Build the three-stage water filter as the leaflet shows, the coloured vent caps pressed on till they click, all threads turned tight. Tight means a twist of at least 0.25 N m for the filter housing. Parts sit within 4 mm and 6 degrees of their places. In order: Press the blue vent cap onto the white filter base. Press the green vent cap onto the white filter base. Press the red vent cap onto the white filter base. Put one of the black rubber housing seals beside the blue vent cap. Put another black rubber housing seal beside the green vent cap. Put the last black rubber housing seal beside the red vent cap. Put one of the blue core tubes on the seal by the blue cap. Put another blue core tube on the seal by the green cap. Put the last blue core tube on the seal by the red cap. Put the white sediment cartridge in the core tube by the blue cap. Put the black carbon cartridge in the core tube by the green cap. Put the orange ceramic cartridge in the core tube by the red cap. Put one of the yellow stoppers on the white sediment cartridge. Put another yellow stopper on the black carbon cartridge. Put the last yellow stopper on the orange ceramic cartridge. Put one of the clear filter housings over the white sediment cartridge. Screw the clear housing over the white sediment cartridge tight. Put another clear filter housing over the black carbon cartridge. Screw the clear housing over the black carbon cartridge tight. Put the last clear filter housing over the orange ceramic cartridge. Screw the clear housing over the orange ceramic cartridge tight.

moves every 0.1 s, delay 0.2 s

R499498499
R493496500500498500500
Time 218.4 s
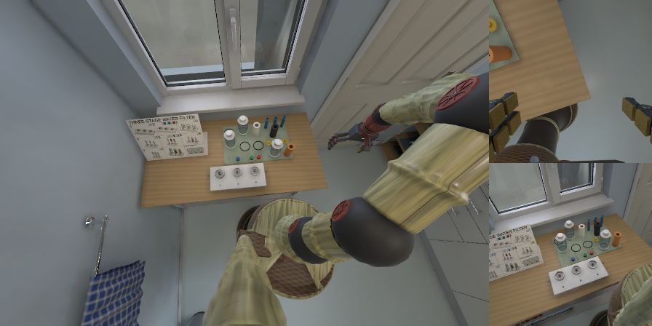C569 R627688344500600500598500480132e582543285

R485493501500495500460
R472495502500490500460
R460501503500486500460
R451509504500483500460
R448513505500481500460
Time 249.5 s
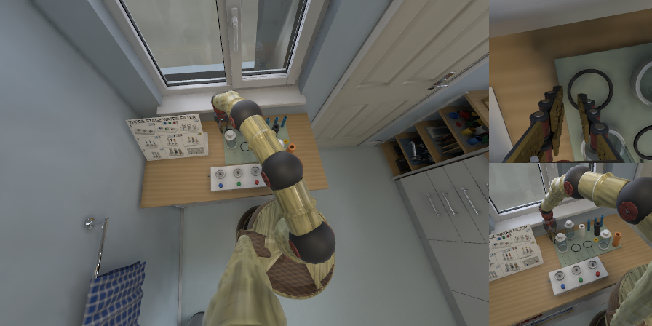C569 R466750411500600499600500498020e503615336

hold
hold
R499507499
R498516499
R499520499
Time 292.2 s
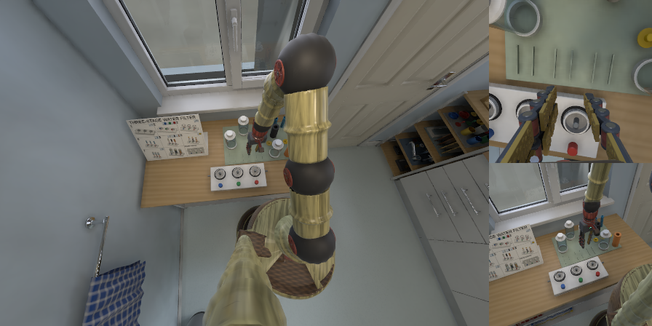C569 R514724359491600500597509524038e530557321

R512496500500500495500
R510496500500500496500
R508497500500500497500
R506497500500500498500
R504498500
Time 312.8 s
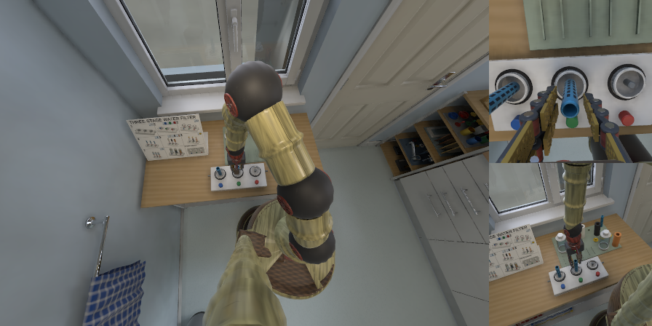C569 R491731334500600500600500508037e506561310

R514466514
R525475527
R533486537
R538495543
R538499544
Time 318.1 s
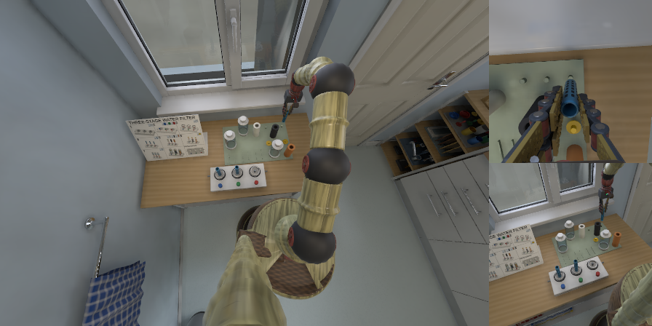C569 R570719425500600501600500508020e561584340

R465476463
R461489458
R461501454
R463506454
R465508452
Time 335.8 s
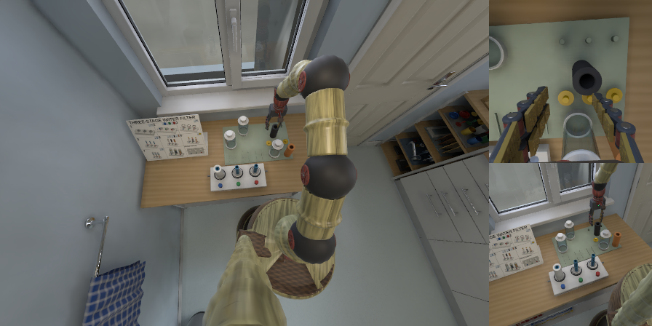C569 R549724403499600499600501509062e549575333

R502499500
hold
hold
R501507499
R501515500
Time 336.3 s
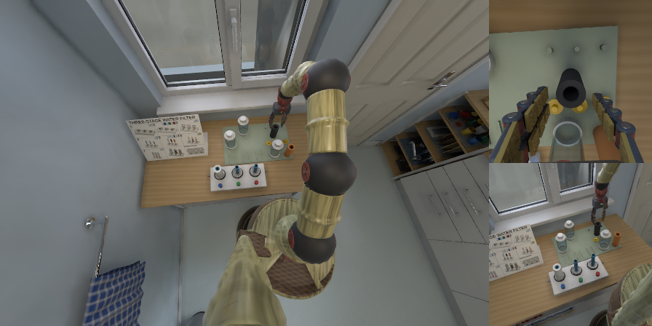C569 R553726407500600500600500509062e552578335

R501523499
R501523500501501500460
R501520498501501500460
R501514498501500500460
R500506498
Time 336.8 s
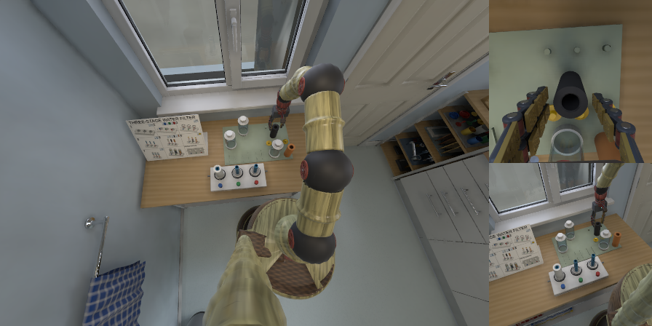C569 R553734407500600500600500508062e552584337

R500501498500500500460
R500498499500500500460
R501498499500500500460
R501498499500500500490
R501498499500500500490
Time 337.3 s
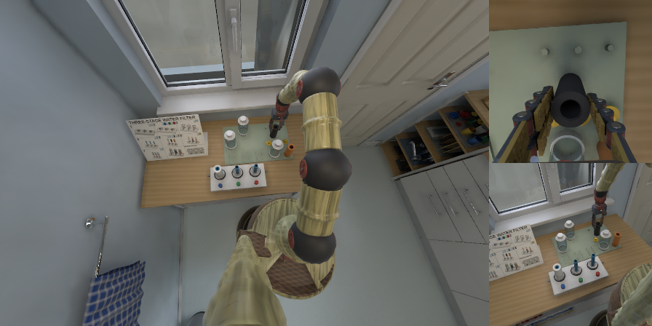C569 R553738407500600500600500508046e552587339

R501498498500500500490
hold
hold
hold
hold
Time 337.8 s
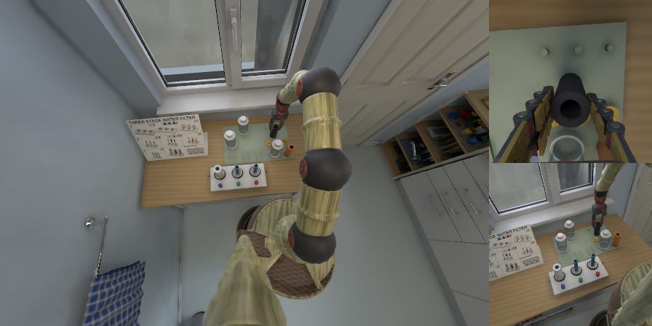C569 R553738407500600500600500508046e552587339

hold
R500488498
R497477495
R490466487
R481464476
R473466467
R469470462
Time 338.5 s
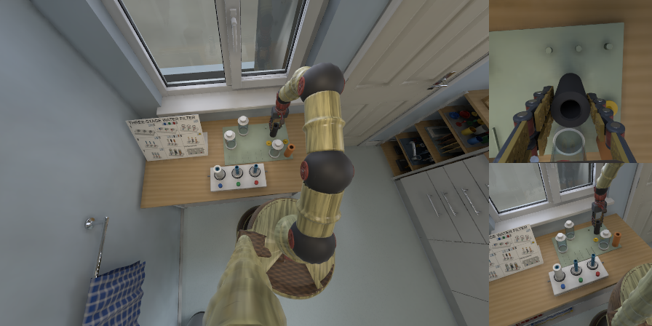C569 R551731405500600500600500508046e551581335

R467475459
R466477459
R466479459
R466479458
R466479457
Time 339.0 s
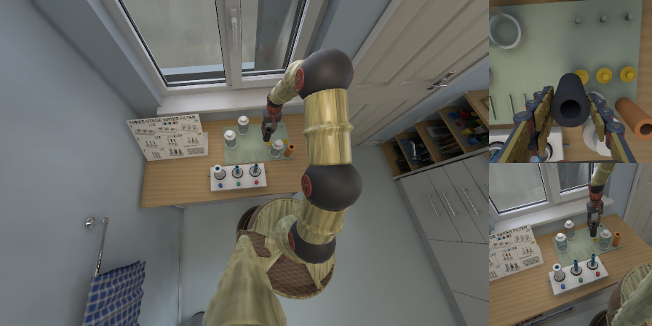C569 R536717387501600501600499508046e542564322

R465478458
R465479457
R466480458
R466480458
R466479458
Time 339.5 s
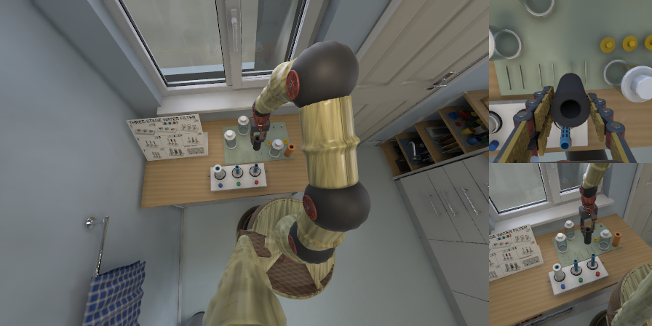C569 R518707367501600501600499508046e533551307

R465480458
R465482458
R466486459
R469491462
R476501471
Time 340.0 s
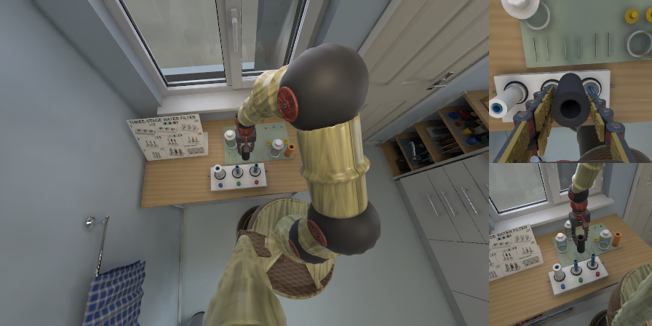C569 R501698346501600501600499508046e526542292

R485509481
R494509491
hold
hold
R501497498
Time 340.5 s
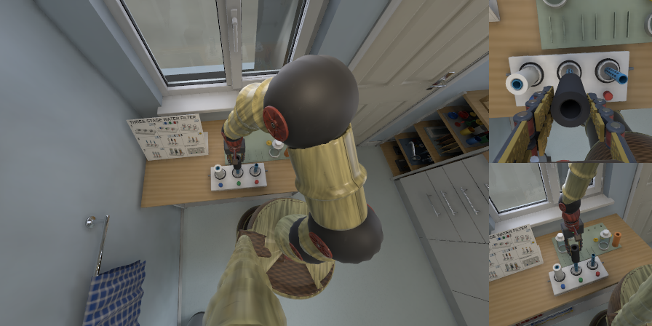C569 R490700334501600500600499508046e522542287

hold
hold
hold
R500498500
hold
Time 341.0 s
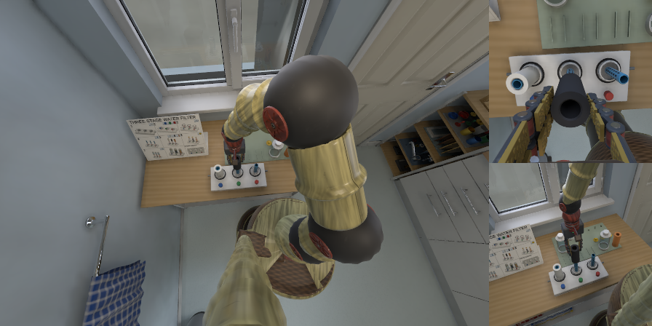C569 R490700334500600500600500508046e521541287

R500498499
hold
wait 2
R502502499
R502507499
R502511499
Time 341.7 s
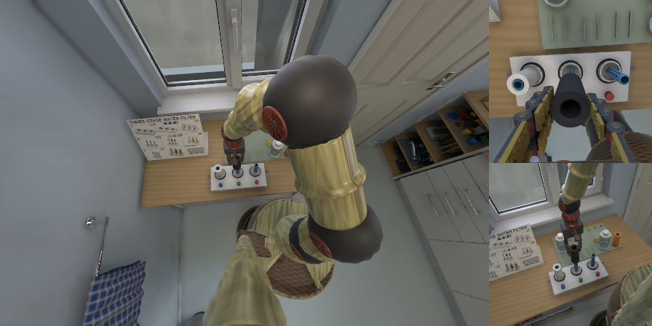C569 R490700334500600500600500508046e521542287

R501513499
R501520498
R501528498
R501536499
R500539500
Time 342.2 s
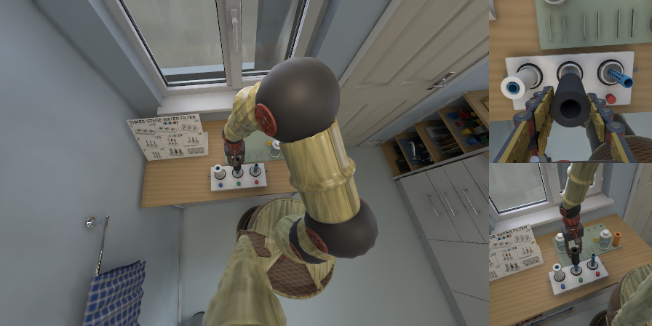C569 R490706334500600500600500508046e518545291

R501537498
R501531498
R501522498
R501515499
R501509499
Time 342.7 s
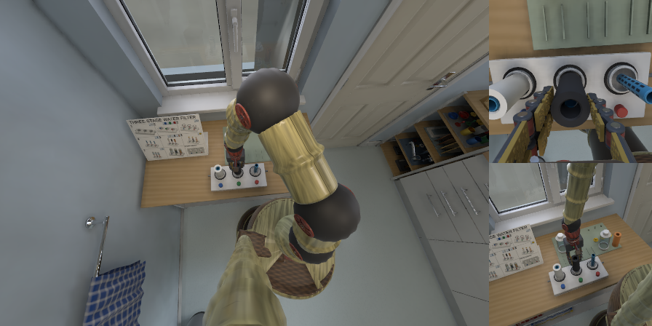C569 R490726334501600499600499508046e511558301

R501506498
R500502499
hold
hold
R501500499500500500515
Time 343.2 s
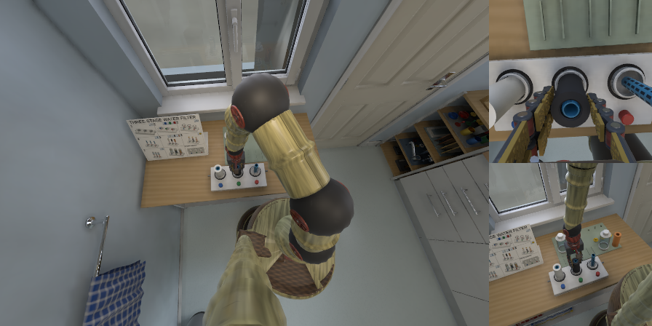C569 R490731334500600500600500508046e509563305

hold
hold
hold
hold
hold
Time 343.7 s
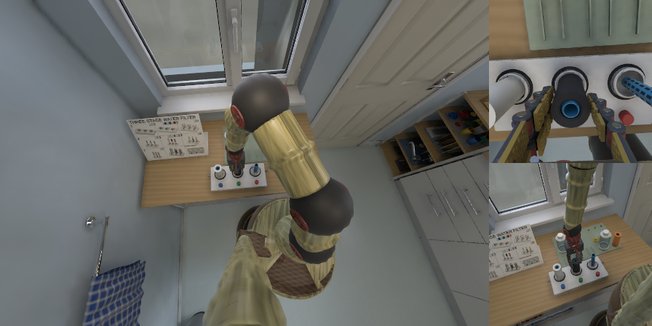C569 R490732334500600500600500508050e509563305

R501491499
R501481499
R507471502501498501500
R519468506500495500500
R533472512500492500503
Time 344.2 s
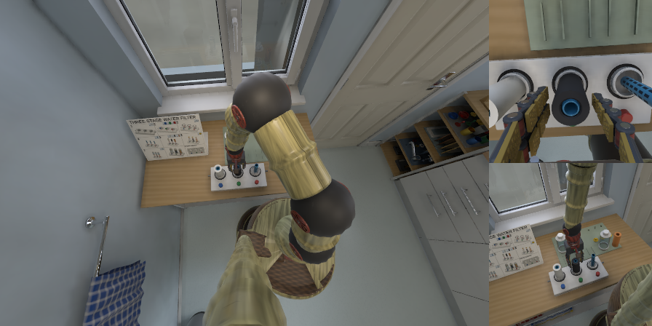C569 R490729334500600500600500508061e510561303

R545479518500490500500
R552486521500488500500
R555489522500487499500
R555490521500487499503
R555490521500487499503
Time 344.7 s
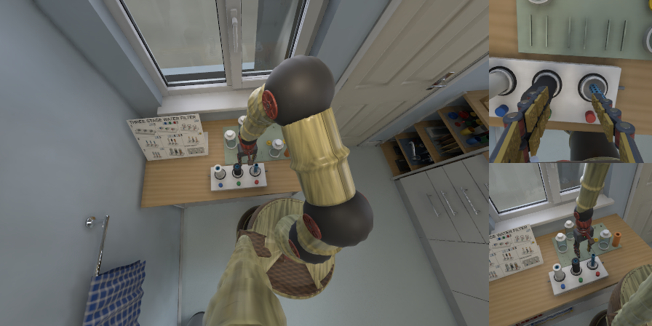C569 R507717342499600500597501523061e525552302

R555491521500487499503
R555491521500487498500
R555491521501487498500
R555491522501487499500
R555492522501487499500
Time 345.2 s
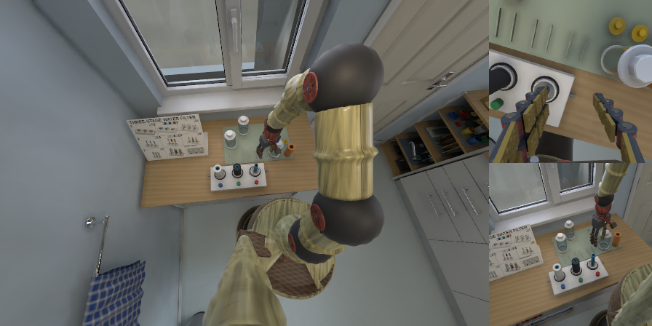C569 R534713352499600499590501544064e541550305

R556493522500487499500
R555497522500487499500
R555503522500488499500
R548515519501489498500
R537529514501491498500
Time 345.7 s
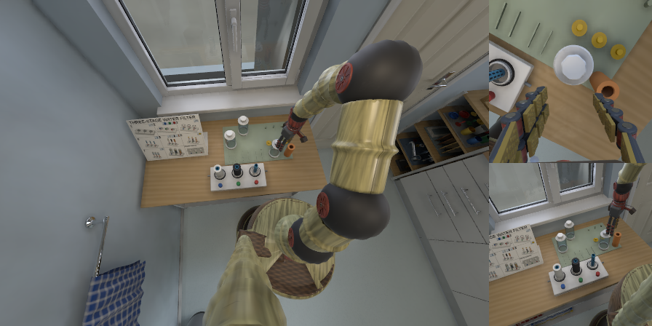C569 R561710364498600500577501564064e557551308

R523536508501495499500
R510533503500498499500
R502522500
R499510499
R500502498
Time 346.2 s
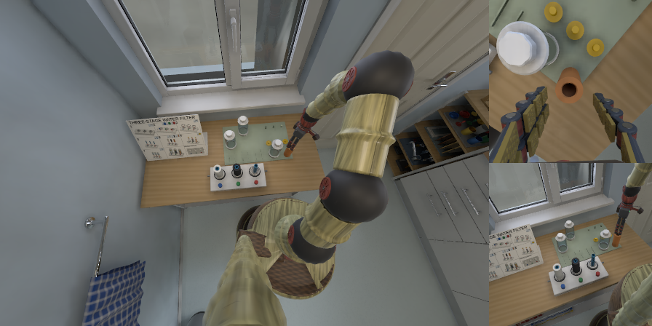C569 R577723370499600499569501573064e566563318

R501499498501500500500
hold
hold
hold
hold
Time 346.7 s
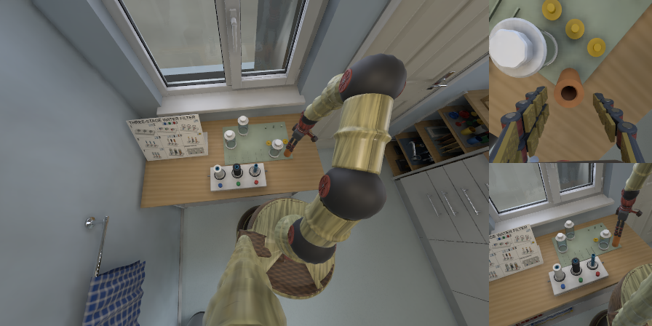C569 R577726370500600500569500573064e566565319

R498506499
R497514499
R497522498
R500522500500500500460
R501520499500500500460
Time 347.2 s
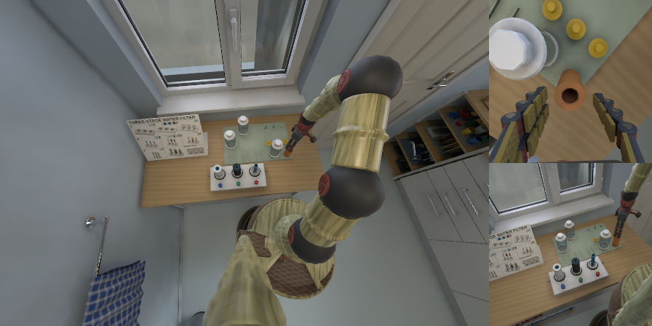C569 R576729370500600500569500573064e566567321

R501514499501500500460
R501506498
R500500498501500500460
R500498498500500500460
R500499499500500500490
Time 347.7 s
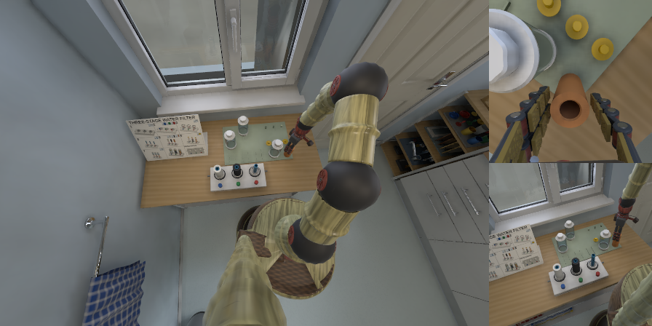C569 R576738370500600500568500573053e567573325

R501499499500500500490
R501499499500500500490
hold
hold
hold
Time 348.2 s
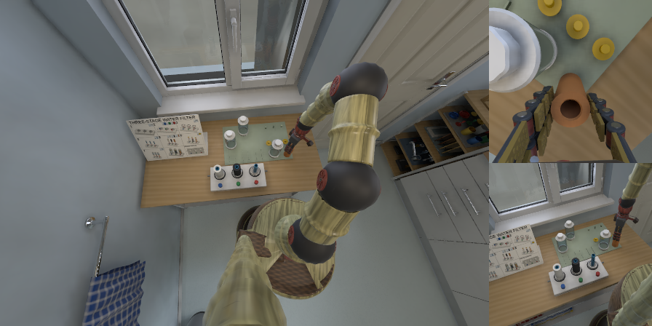C569 R576738370500600500568500573046e567573325

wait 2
R501488499
R501475499
R501460500
R500451498
R501445499
R501442499
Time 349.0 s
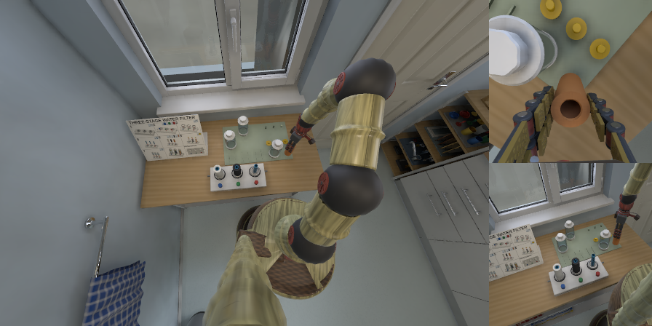C569 R576730370500600500568500573046e566567321

R500441499
R497442498500501500500
R486449491500505500500
R473458483499510500500
R460472475499514500500
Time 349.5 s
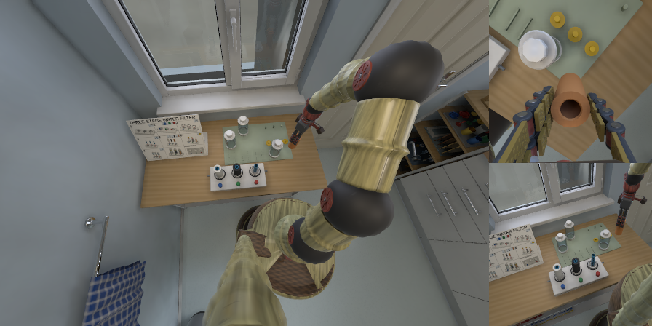C569 R575702370500600501569499573046e562550305

R454484472500516501500
R452495470500517501500
R452499471499518501500
R452502471499518501500
R452503470500518501500
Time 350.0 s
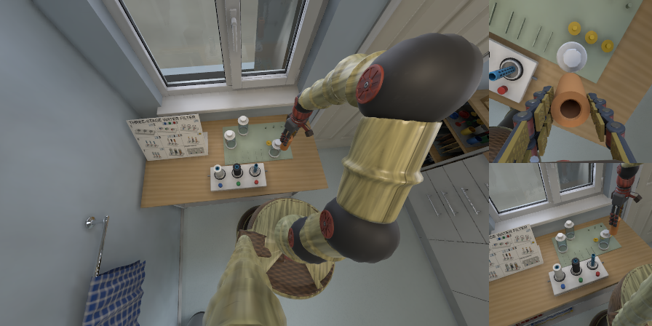C569 R554690358501600501586499552046e551539290

R452504470500518501500
R452505469500517501500
R455508472500516502500
R460510475500515502500
R470513481499512502500e484505509
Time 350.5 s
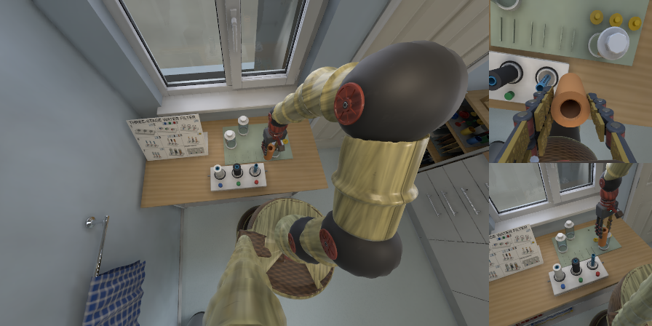C569 R532693345502600501597498526046e542537285

R481514488499507501500e487506513
R491509494500503501500
R498503497500501501500
hold
hold
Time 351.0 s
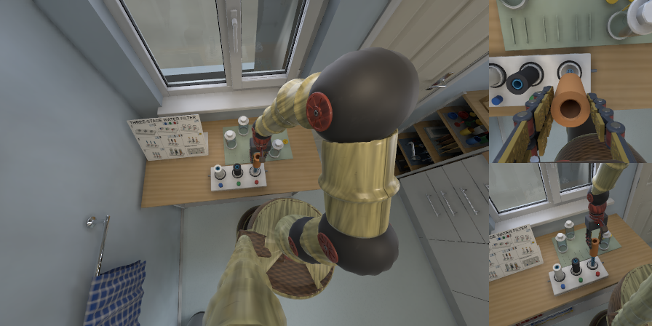C569 R519700337501600500600499509046e536540287

hold
R500503500
R501507500
R502511499
R501513499
